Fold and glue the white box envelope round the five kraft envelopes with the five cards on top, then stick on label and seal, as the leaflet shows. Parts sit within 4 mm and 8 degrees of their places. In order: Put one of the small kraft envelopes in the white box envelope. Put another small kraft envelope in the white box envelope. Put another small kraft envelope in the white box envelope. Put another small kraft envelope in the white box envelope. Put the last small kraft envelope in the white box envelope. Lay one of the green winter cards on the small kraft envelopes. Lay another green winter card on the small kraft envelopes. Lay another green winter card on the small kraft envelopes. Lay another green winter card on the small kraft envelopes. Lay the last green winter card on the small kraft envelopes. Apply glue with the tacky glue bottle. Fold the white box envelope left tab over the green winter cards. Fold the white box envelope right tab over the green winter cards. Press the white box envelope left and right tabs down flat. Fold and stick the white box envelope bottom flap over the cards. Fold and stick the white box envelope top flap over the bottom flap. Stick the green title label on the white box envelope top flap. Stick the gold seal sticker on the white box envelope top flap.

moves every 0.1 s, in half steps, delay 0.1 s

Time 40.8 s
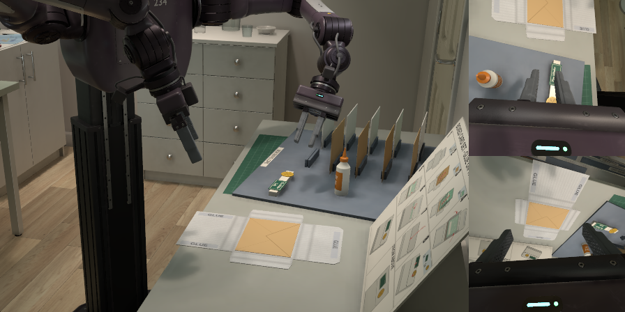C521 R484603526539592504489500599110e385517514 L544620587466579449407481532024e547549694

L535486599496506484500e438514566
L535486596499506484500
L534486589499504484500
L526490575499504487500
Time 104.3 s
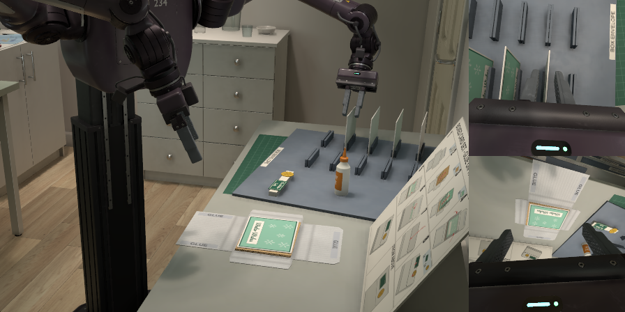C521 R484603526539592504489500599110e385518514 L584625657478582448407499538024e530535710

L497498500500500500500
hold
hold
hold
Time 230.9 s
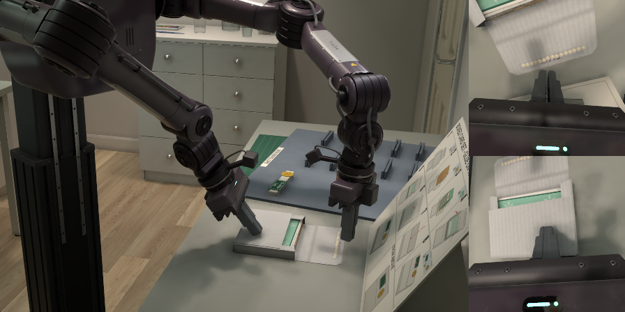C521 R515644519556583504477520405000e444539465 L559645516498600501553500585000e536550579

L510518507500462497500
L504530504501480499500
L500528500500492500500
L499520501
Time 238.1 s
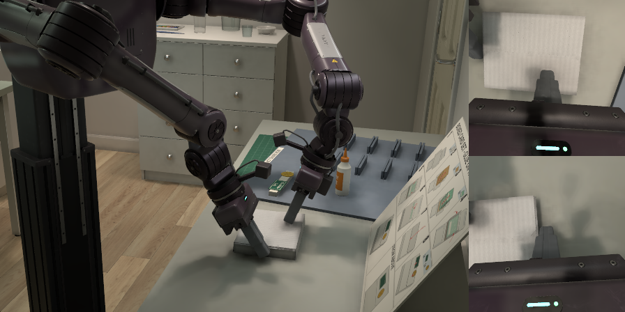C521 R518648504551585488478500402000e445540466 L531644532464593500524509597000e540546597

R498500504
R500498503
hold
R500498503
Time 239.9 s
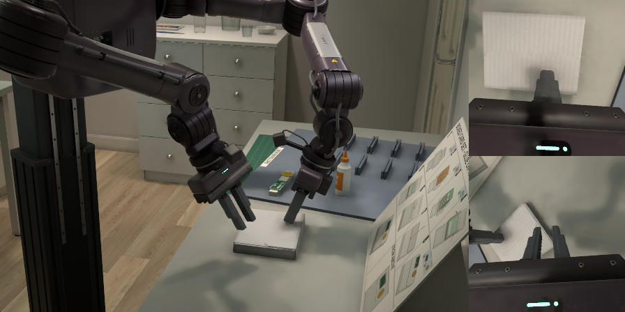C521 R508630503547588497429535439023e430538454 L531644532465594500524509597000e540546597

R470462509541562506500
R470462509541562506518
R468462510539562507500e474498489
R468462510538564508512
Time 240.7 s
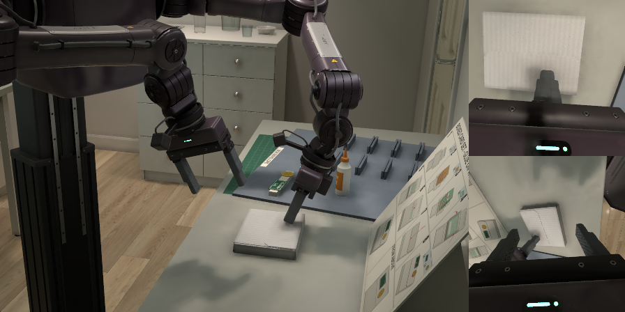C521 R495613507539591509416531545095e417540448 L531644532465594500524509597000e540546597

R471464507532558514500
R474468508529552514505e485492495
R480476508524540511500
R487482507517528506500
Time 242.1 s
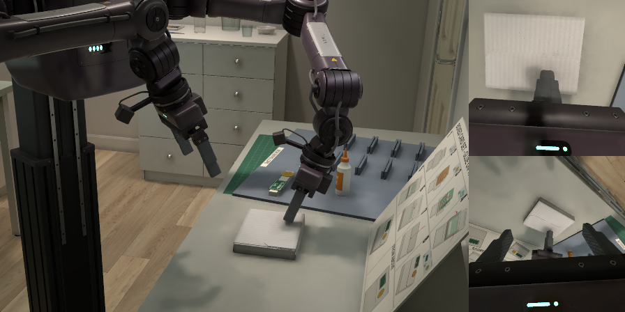C521 R487603509535592518454500589110e411539446 L531643532465594500524509597000e540546598

hold
hold
L497486503499504499500
L495474510497510497510e503482503
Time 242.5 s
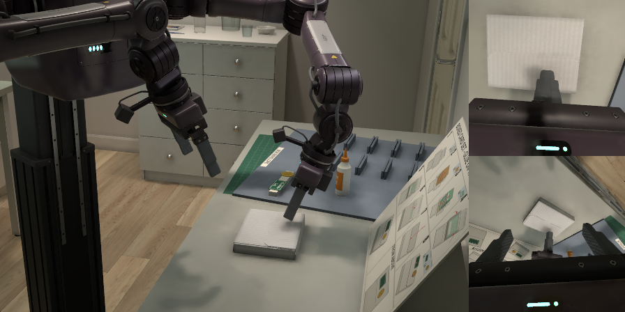C521 R487603509535592518454500589110e411539446 L531642532465594499524509597000e540545598

L496480528492528494508e502478520
R496500501 L497494549485548490514e501482540
L495502562482560487500e498484554
L493502566481566485512e496484558
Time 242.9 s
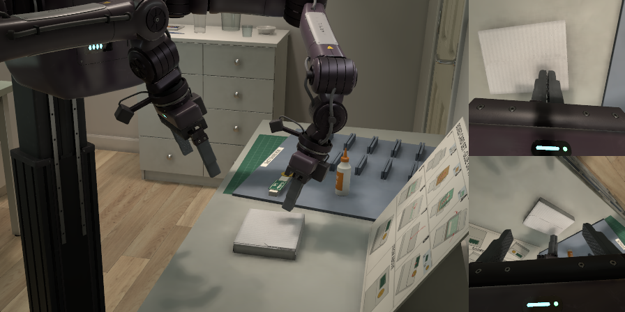C521 R487603509535592518454500589110e411538446 L530639538469595500544514589009e541541604

L493504569484570485500e495486554
L495502568484572485522e494484555
L495502568486572485500
L495502568489572485507
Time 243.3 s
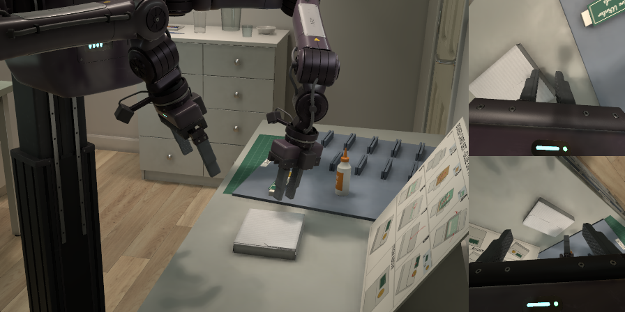C521 R487603509535592518454500589110e410538446 L529640552480598500584517552028e539538618

L493502569492572486500
L492502568494572484506
L493502563495568486500
L495500556496560487503
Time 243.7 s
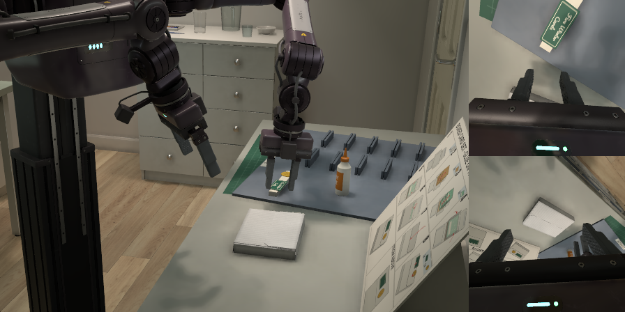C521 R487603509535592518454500589110e411538446 L528641567492600501600508500041e535537632

L496500542499546490500
L496500528499532493500
L498500515500518497500
hold
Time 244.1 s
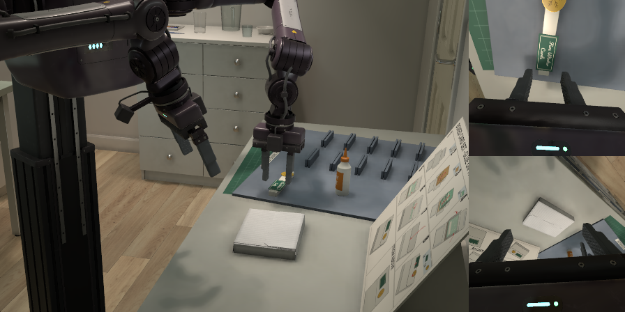C521 R487603509535592518454500589110e410538446 L528641577500600500593500464044e530537643

hold
hold
L494512503
L493526504
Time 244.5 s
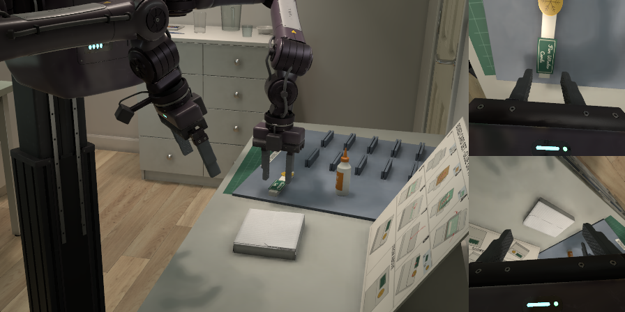C521 R487603509535592518454500589110e411538446 L528641578500600500592500462044e529537643

L494528503
L496524501
L497514500
hold
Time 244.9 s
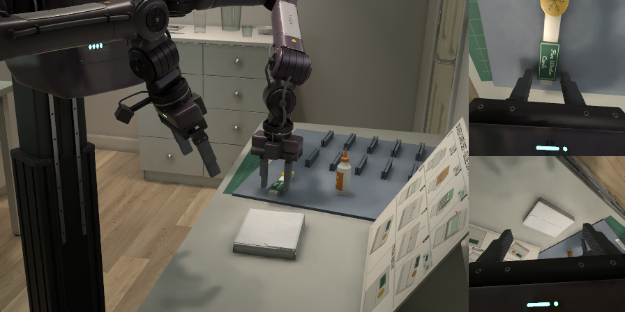C521 R487603509535592518454500589110e411538446 L527647578500600500593500462044e530539641

hold
L497498500499500499460
L497498500500500500460
L497498500501500499460
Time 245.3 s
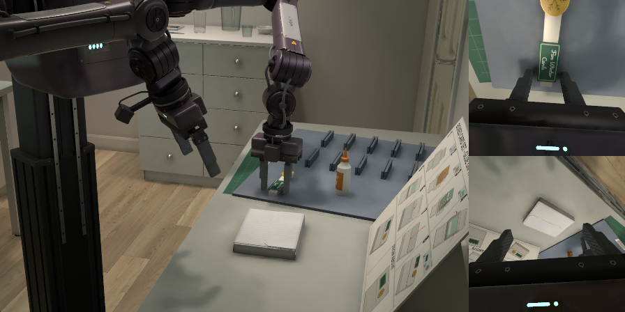C521 R487603509535592518454500589110e411538446 L527647578500600500592500462044e530539641

L499498499501500499462
L497498500
hold
hold
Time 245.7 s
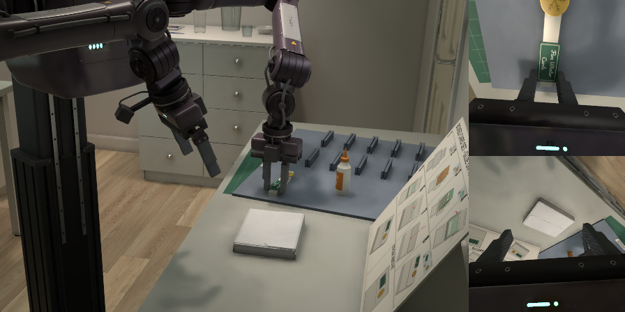C521 R487603509535592518454500589110e411538446 L527647578500600501593500462029e531539641

hold
L497496500484500506500
L496492498468500513500
L496490498463500516500
L497490500467500514500
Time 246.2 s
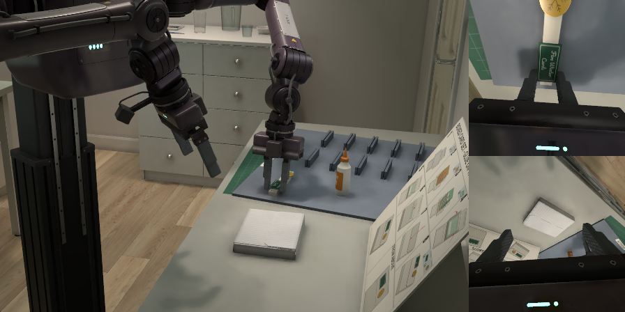C521 R487603509535592518454500589110e411538446 L527647578494599485593500462029e525539650

L499490499480500508500
hold
hold
hold
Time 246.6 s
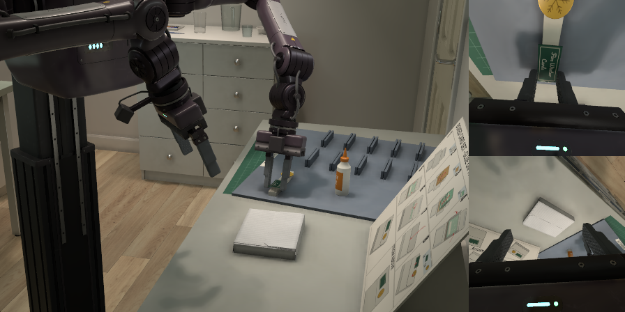C521 R487603509535592518454500589110e410538446 L527646578489596473592500462029e517539657

hold
L497500503
hold
hold
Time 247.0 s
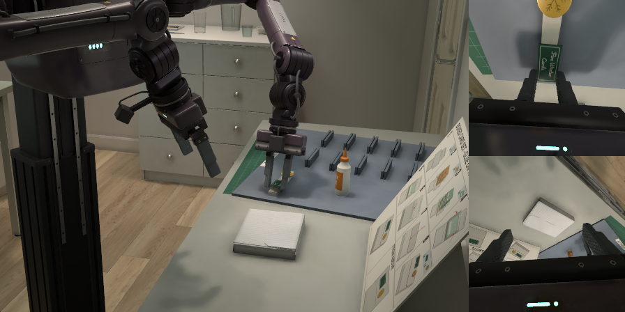C521 R487603509535592518454500589110e410538446 L527646578489596473592500462029e517539657

hold
hold
L496500501
hold
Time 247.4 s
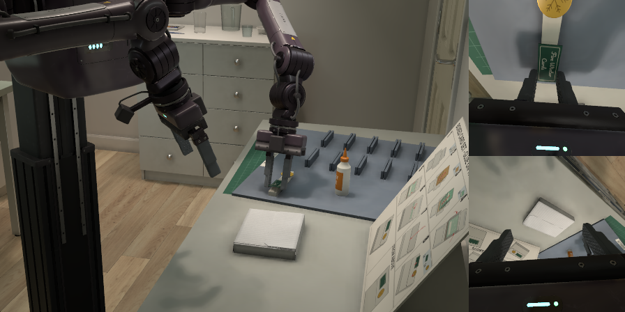C521 R487603509535592518454500589110e410538446 L527646578489596473592500462029e517539657

hold
hold
L499492501510500496500
L498486504520500492500
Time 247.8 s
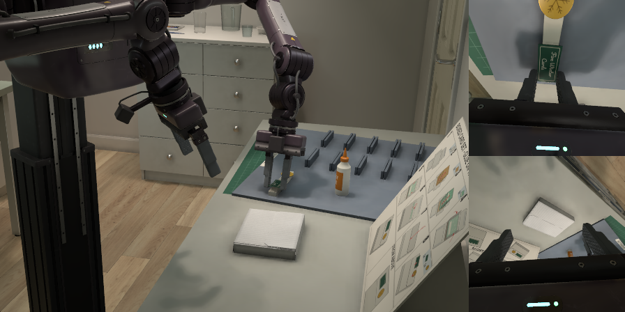C521 R487603509535592518454500589110e410538446 L527646578489596474593500462029e517539657

L500482506527500488500
L500480503529500487500
L501480486527498488500
L501486463522496491500
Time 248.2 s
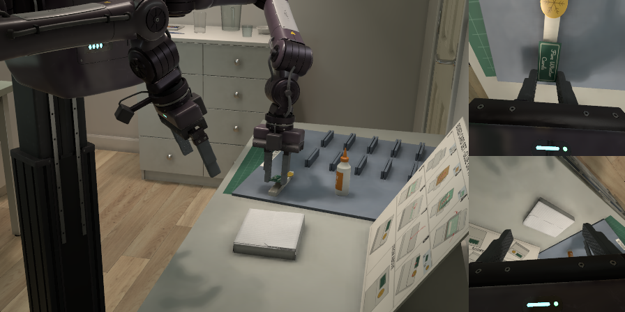C521 R487603509535592518454500589110e410538446 L527642579498600493593500462029e524539651

L501492434512494495500
L500498412504492499500
L499500402500490500500
L499500400500490500500e532498391
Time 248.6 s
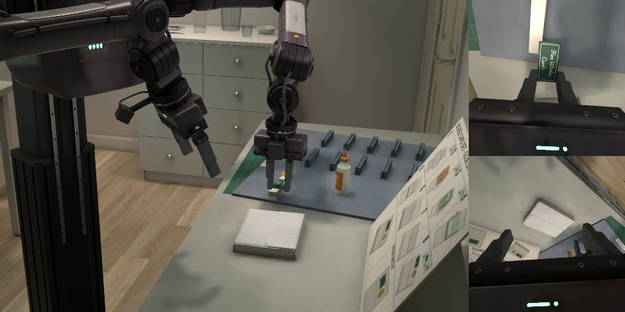C521 R487603509535592518454500589110e411538446 L528641563500600501594500467029e536538630

L499500400500492500500
L498500401500492500500
L498500404499492499500
L500498409499492499500
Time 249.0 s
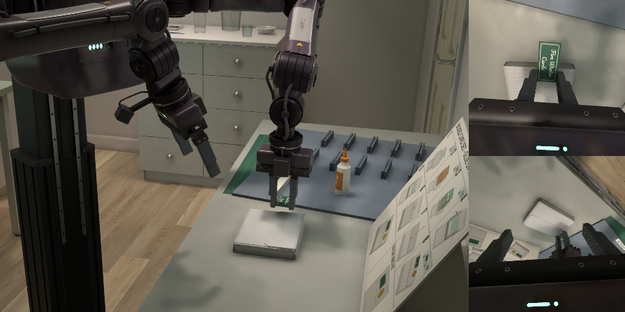C521 R487603509535592518454500589110e411538446 L529642541500600501597500474029e541539607

L500498429499494501500
L498500450499496501500
L498500474499498499500
hold
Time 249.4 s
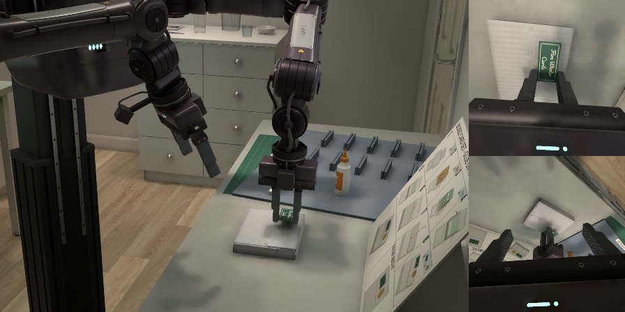C521 R487603509535592518454500589110e411538446 L529642526500600501597500478029e540541592

hold
hold
L499498501
L500498500
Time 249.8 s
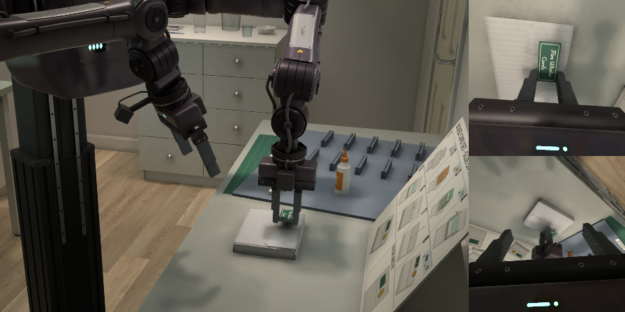C521 R487603509535592518454500589110e411538446 L529642526501600501597500478029e540541592

L501498501
hold
hold
L499498501
hold
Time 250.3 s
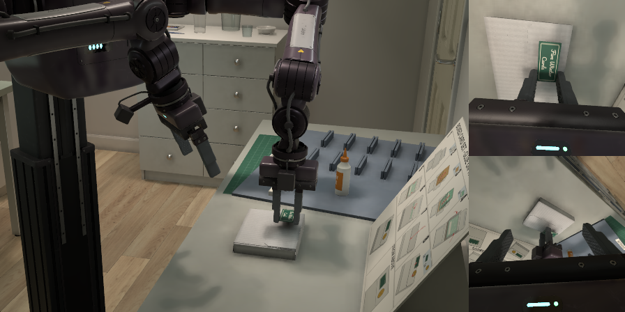C521 R487603509535592518454500589110e411538446 L529642526501600501597500478029e540541592

L499502501501500499500
L497506500504500499500
L497510500507500499500
L497512500
L499510501501500499515
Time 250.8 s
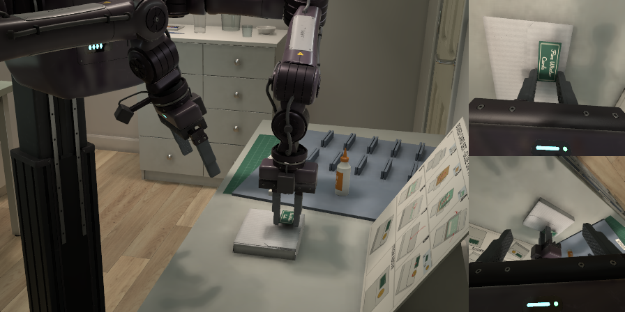C521 R487603509535592518454500589110e411538446 L529643526501600504597500478029e540542589

hold
L499498501
hold
hold
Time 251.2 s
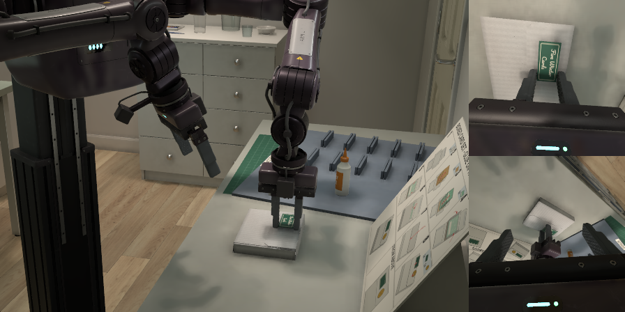C521 R487603509535592518454500589110e411538446 L529645526502600505597500478039e539542588

hold
hold
hold
L500488506499500501490
L501480513496500501464
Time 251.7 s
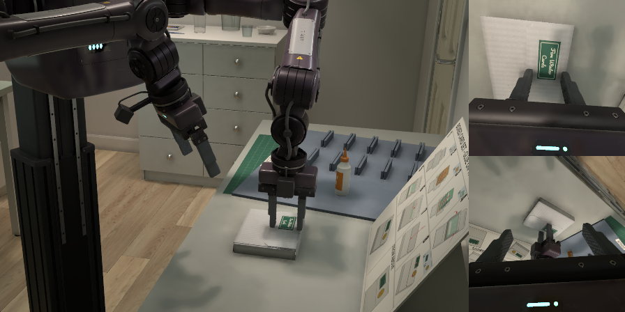C521 R487603509535592518454500589110e411538446 L529644526501600505597500478044e539542588

L503484521496500501500
L503496527496500501500e505494531
L501508521496500501500e503496524
L501516513
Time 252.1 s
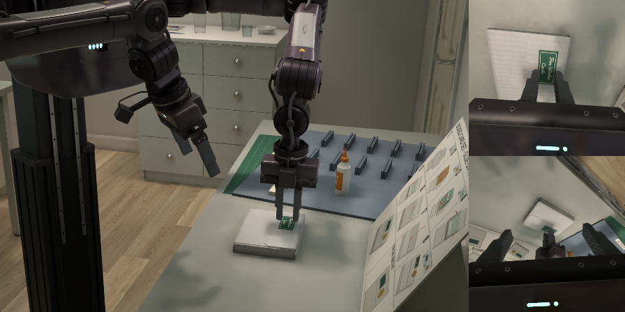C521 R487603509535592518454500589110e411538446 L530642531500600501597500478015e540541595

L500516506
L499512501
L497506500
L497506500
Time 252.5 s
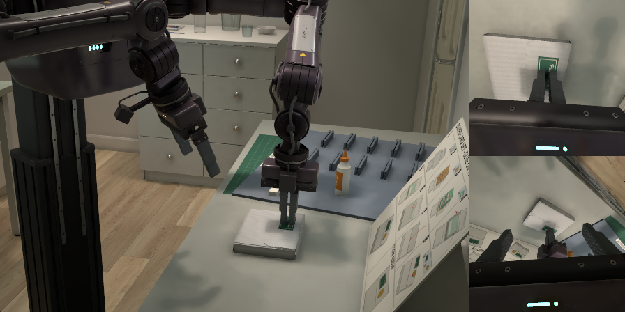C521 R487603509535592518454500589110e411539446 L531645532500600501597500478006e541541596

hold
L497504500
L497496500
L497488500
L497480500
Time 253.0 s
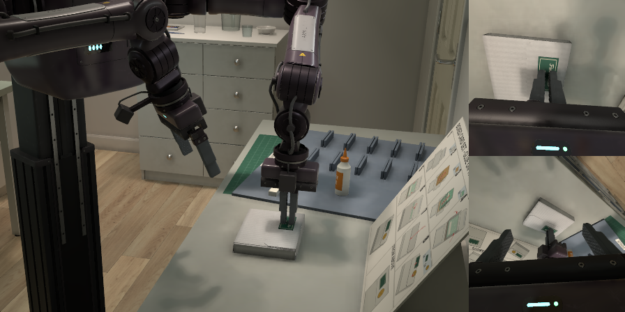C521 R487604509535592518454500589110e411539446 L530645532500600501597500478006e541541596

L497478503
L497486503
hold
hold
